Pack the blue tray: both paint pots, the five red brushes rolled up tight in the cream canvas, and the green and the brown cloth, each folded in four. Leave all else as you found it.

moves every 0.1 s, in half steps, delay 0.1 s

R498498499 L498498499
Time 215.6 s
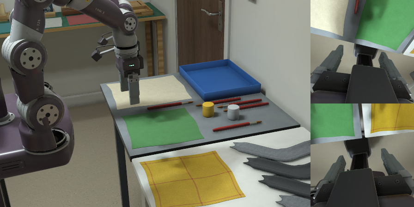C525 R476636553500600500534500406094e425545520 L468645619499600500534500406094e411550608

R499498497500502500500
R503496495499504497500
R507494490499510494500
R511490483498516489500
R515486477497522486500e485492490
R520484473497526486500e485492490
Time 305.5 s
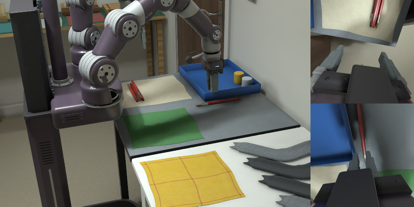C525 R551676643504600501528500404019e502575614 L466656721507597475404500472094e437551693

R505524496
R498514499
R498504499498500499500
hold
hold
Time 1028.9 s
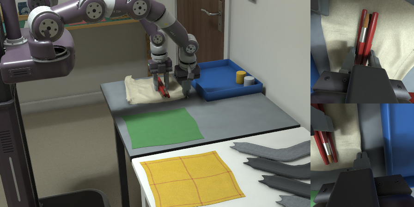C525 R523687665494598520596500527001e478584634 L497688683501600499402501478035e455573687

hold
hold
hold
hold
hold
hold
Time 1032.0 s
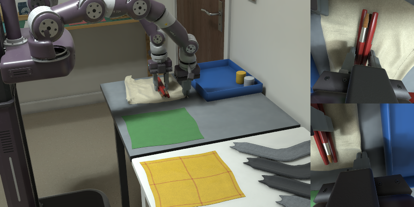C525 R523687665494598520596500527001e478584634 L497688683501600499402501479035e455573687

hold
hold
hold
hold
hold
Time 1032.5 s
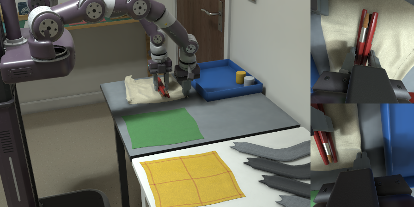C525 R523687665494598520596500527001e478584634 L497688683501600499402501479035e455573687

hold
hold
hold
hold
hold
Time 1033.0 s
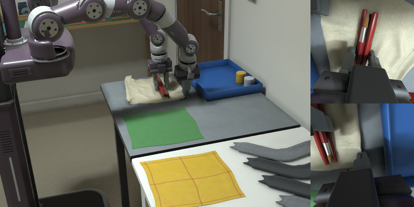C525 R523687665494598520596500527001e478584634 L497688683501600499402501479035e455573687

hold
hold
hold
hold
hold
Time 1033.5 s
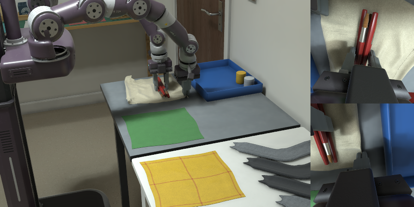C525 R523687665494598520596500527001e478584634 L497688683501600499402501479035e455573687

hold
hold
hold
hold
hold
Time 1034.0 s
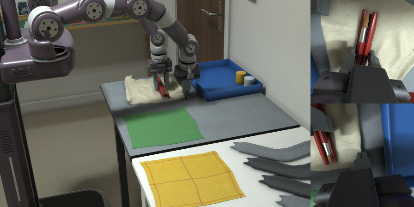C525 R523687665494598520596500527001e478584634 L497688683501600499402501479035e455573687

hold
hold
hold
hold
hold
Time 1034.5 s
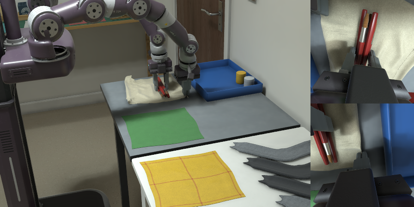C525 R523687665494598520596500527001e478584634 L497688683501600499402501479035e455573687

hold
hold
hold
hold
hold
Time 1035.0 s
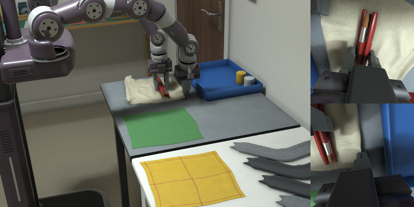C525 R523687665494598520596500527001e478584634 L497688683501600499402501479035e455573687

hold
hold
hold
hold
hold
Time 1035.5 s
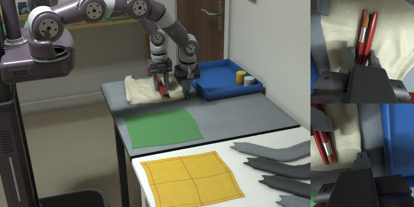C525 R523687665494598520596500527001e478584634 L497688683501600499402501479035e455573687

hold
hold
hold
hold
hold
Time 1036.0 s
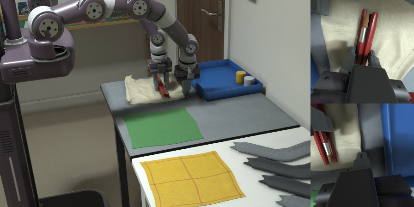C525 R523687665494598520596500527001e478584634 L497688683501600499402501479035e455573687

hold
hold
hold
hold
hold
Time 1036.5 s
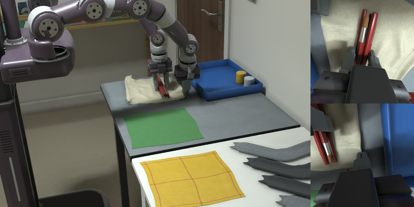C525 R523687665494598520596500527001e478584634 L497688683501600499402501479035e455573687

hold
hold
hold
hold
hold
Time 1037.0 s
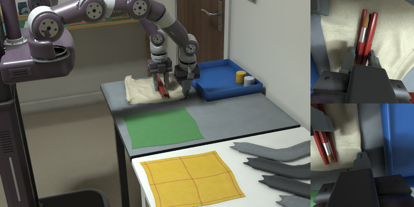C525 R523687665494598520596500527001e478584634 L497688683501600499402501479035e455573687

hold
hold
hold
hold
hold
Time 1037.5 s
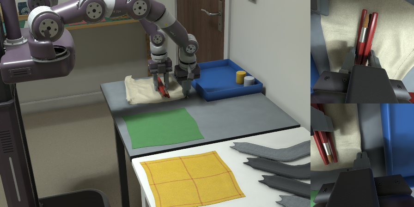C525 R523687665494598520596500527001e478584634 L497688683501600499402501479035e455573687

hold
hold
hold
hold
hold
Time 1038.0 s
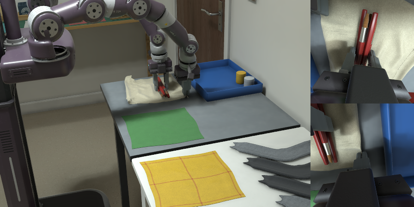C525 R523687665494598520596500527001e478584634 L497688683501600499402501479035e455573687

hold
hold
hold
hold
hold
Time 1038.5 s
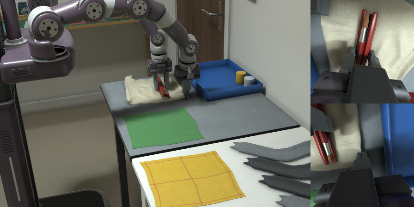C525 R523687665494598520596500527001e478584634 L497688683501600499402501479035e455573687

hold
hold
hold
hold
hold
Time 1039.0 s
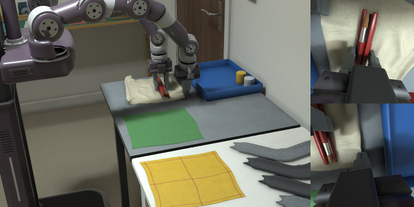C525 R523687665494598520596500527001e478584634 L497688683501600499402501479035e455573687

hold
hold
hold
hold
hold
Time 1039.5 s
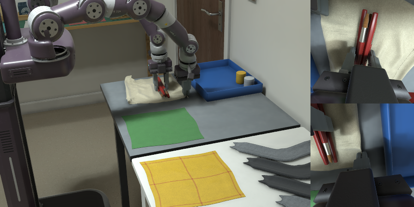C525 R523687665494598520596500527001e478584634 L497688683501600499402501479035e455573687

hold
hold
hold
hold
hold
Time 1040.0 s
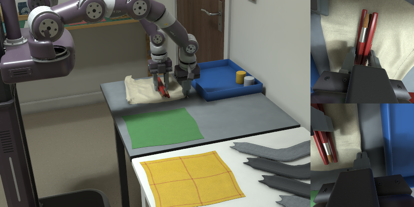C525 R523687665494598520596500527001e478584634 L497688683501600499402501479035e455573687

hold
hold
hold
hold
hold
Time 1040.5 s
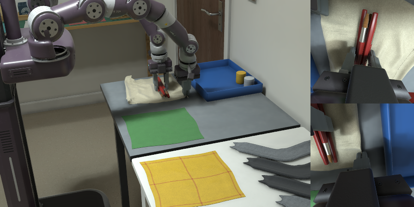C525 R523687665494598520596500527001e478584634 L497688683501600499402501479035e455573687

hold
hold
hold
hold
hold
hold
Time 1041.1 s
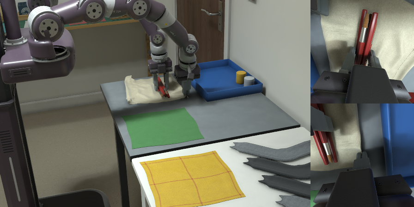C525 R523687665494598520596500527001e478584634 L497688683501600499402501479035e455573687

hold
hold
hold
hold
hold
hold
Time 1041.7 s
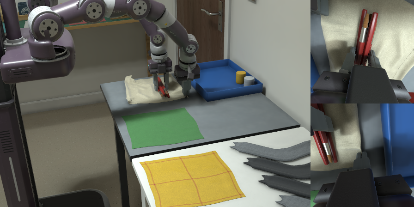C525 R523687665494598520596500527001e478584634 L497688683501600499402501479035e455573687

hold
hold
hold
hold
hold
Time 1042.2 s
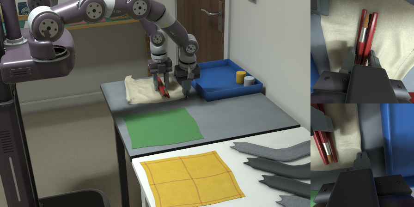C525 R523687665494598520596500527001e478584634 L497688683501600499402501479035e455573687

hold
hold
hold
hold
L498498499500500500510
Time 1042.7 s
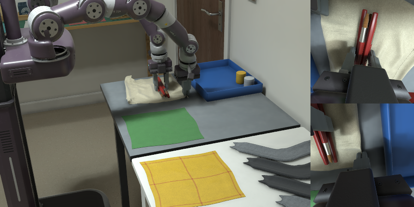C525 R523687665494598520596500527001e478584634 L497688683501600499402501479035e455573687

hold
hold
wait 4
L497498501500500500494
hold
hold
